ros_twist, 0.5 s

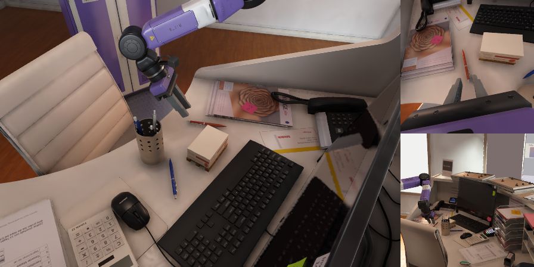R 679 -159 60, 38 38 -84, 71 -71 0, 30. Camera 1191 -513 621, -52 43 -74, 60 80 4

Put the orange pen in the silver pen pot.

twist: {linear: {x: 0.028, y: 0.027, z: -0.074}, angular: {x: 0.00, y: 0.00, z: 0.00}}
gripper: {position: 0.030}
